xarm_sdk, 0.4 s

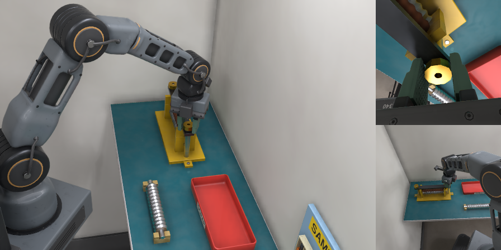R 445 -269 128, 0 0 -100, 7 -100 0, 31. Camera -534 -580 898, 76 24 -60, 35 -94 6
arm.set_servo_cartesian([444.6, -269.3, 127.9, 179.7, -0.2, 3.8])
arm.set_gripper_position(276)

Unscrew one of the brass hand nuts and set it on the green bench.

arm.set_servo_cartesian([444.8, -268.3, 127.9, 179.7, 0.3, 60.9])
arm.set_gripper_position(186)
